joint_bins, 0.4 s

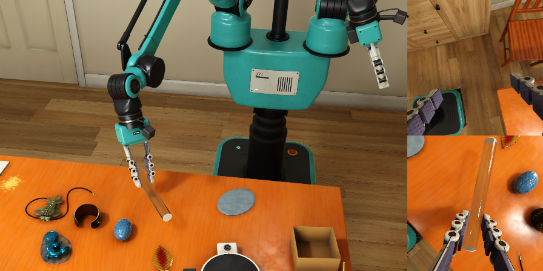R joints 18 62 123 16 79 -56, 754 -343 813, 27 20 -94, 58 -81 0, 24. L joints -4 20 106 -25 91 93, 568 251 1076, 0 42 -91, 100 0 0, 116. Torso joints 120. Camera 1697 -52 1659, -80 -11 -59, -14 99 0

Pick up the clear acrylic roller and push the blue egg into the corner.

134 135 117 112 113 190 0 128 128 128 128 128 128 255 128
